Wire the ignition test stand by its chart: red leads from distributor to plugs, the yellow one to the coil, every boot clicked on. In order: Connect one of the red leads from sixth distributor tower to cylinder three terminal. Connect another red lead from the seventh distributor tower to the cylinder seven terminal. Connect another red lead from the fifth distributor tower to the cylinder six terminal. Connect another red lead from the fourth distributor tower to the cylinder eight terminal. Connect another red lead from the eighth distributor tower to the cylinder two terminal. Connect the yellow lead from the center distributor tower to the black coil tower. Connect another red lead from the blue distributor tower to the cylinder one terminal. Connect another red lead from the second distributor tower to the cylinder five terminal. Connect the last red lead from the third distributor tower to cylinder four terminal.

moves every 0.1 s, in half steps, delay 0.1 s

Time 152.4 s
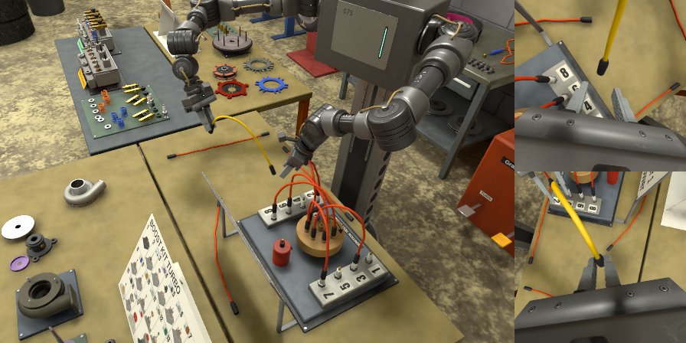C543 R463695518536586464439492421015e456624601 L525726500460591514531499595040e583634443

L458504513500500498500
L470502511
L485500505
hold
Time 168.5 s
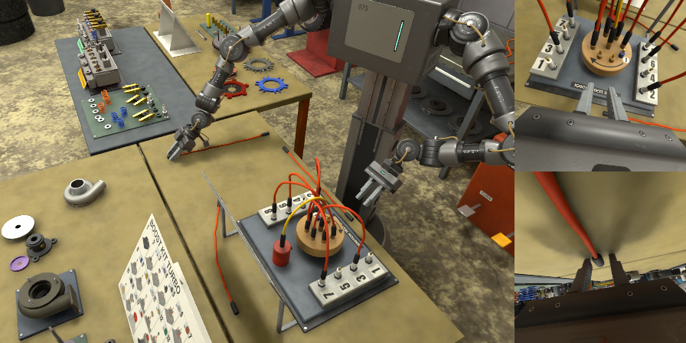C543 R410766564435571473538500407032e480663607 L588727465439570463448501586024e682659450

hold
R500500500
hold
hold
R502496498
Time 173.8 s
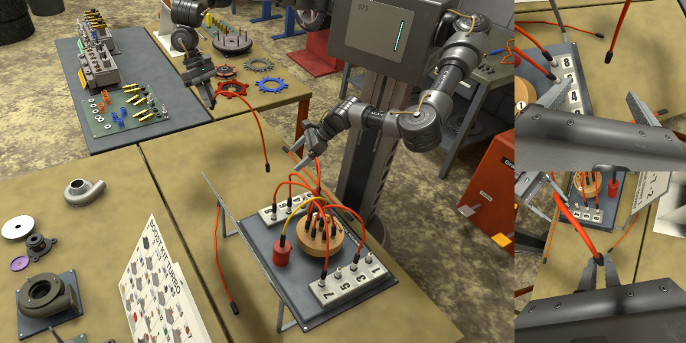C543 R465672519536586464439493421015e468606600 L536720508438578495496504600100e610647457

hold
hold
hold
hold
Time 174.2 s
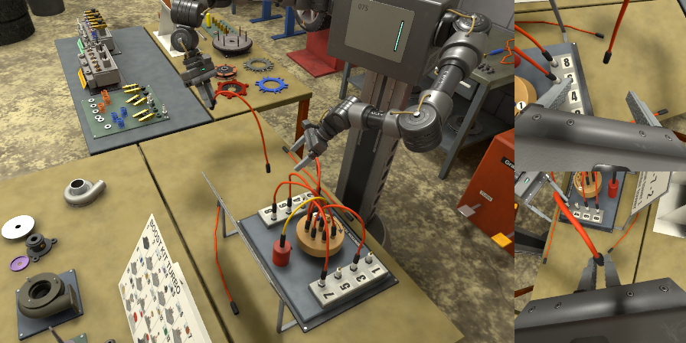C543 R465672519536586464439493421015e468606600 L536720508438578495496504600100e610647457

hold
hold
hold
hold
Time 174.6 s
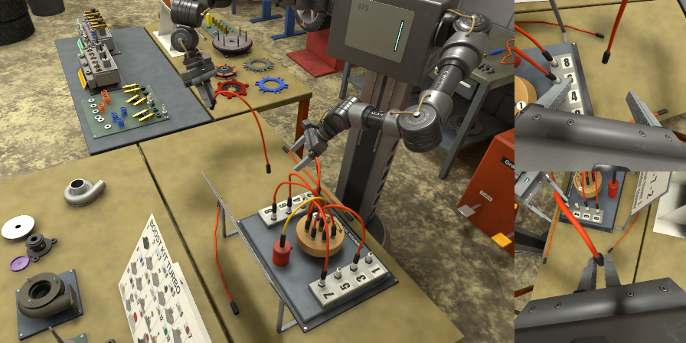C543 R465672519536586464439493421015e468606600 L536720508438578495496504600100e610647457

hold
hold
hold
hold
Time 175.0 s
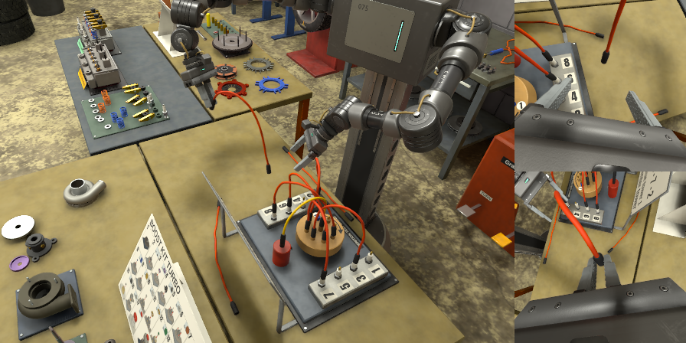C543 R465672519536586464439493421015e468606600 L536720508438578495496504600100e610647457

hold
hold
hold
hold
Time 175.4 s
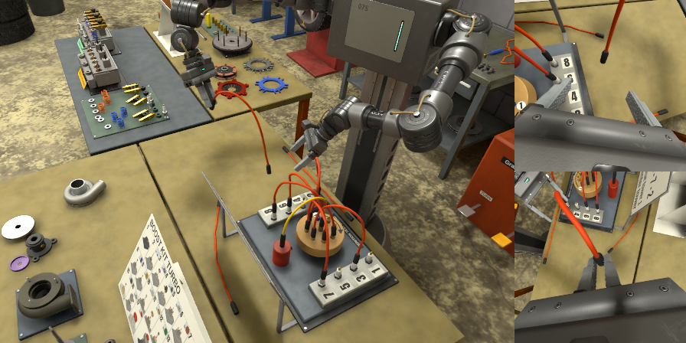C543 R465672519536586464439493421015e468606600 L536720508438578495496504600100e610647457

hold
hold
hold
hold
L498502500500500500460
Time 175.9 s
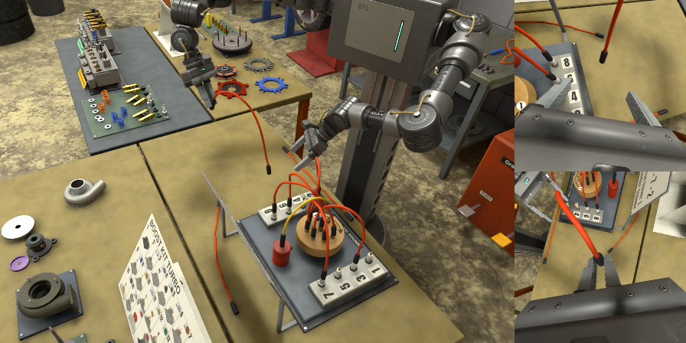C543 R465672519536586464439493421015e468606600 L536720508438578495496504600100e610647457

L487510499500498500460
L475522497502498500460
L456538497504496499464
L442548496503494497463
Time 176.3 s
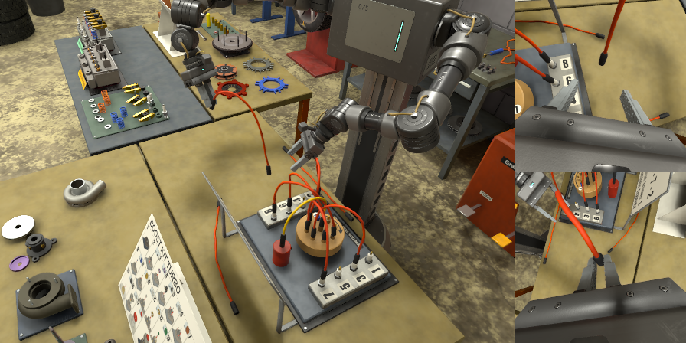C543 R465672519536586464439493421015e468606600 L532723508438578495495503600070e609648458

L436544498
L438532497502496500500e465510534
L442516496
L446508495
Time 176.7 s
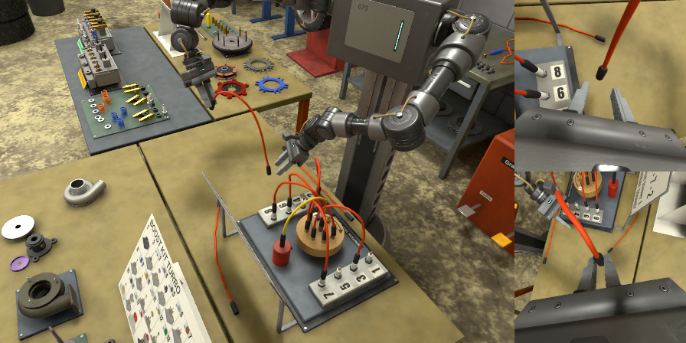C543 R465672519536586464439493421015e468606600 L519731507439579494492501600040e603653465

L458502497
L471502498
L485500497
hold
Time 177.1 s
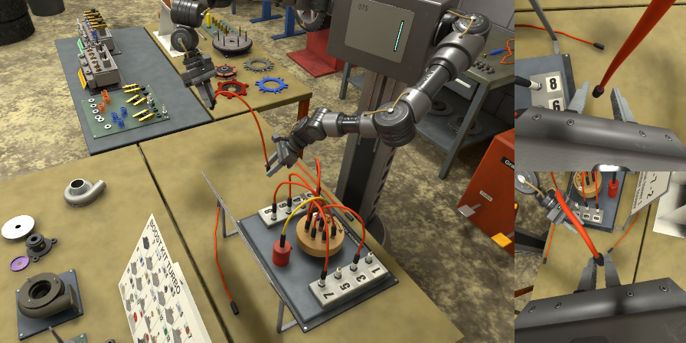C543 R465672519536586464439493421015e468606600 L512732507439579494492501600040e598653469

hold
L502498500500500500460
hold
hold
hold
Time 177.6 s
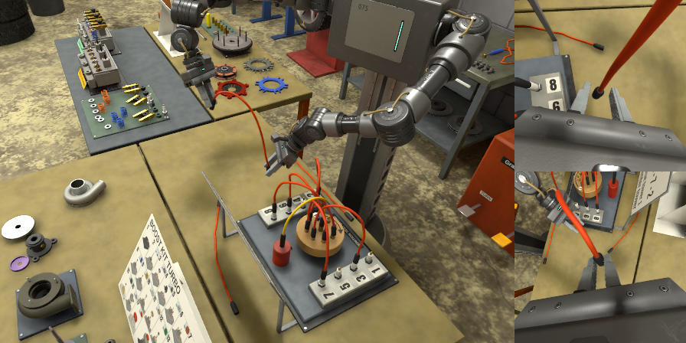C543 R465672519536586464439493421015e468606600 L511732506439579494492501600028e598653470

hold
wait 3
R511500495500502500500 L505486497
R524500487500506500500 L511470494
R540500477502512502500 L520448487e510466471
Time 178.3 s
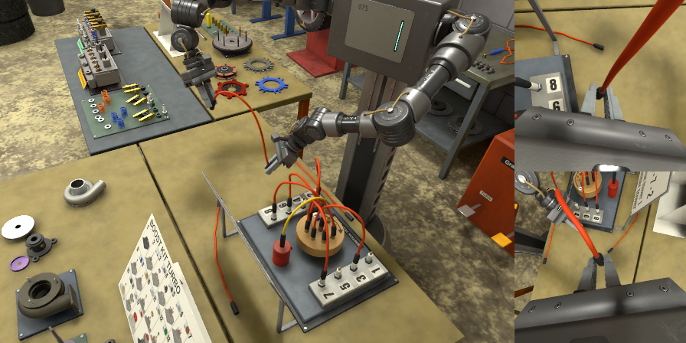C543 R466672519535586464438493422015e468606600 L512730506439579494492501600015e599651468

R554498468502516502500 L529432481e514454462
R566498463503518503500 L536418476e521448456
R571500460503520503500 L539412473e525446456
R575500457500522502500 L543410470e527440455
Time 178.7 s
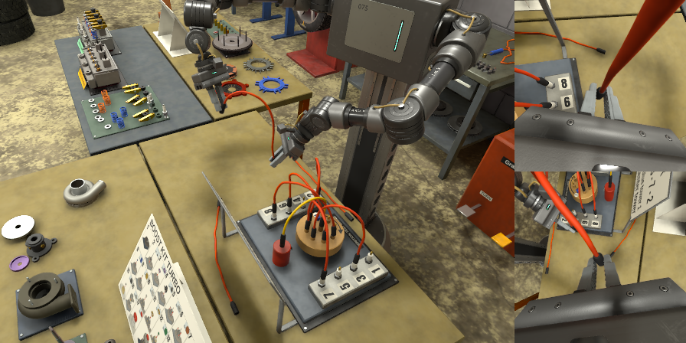C543 R477672512530588462430493429015e468608599 L518716502439579494492501600015e603642460

R572502456500522502500 L544412468498502500500e529438457
R569502458500520502500 L544420468e534442458
R567500459500520502500 L545422463e538440459
R571500458500520502500 L550426458500500502500e549442461
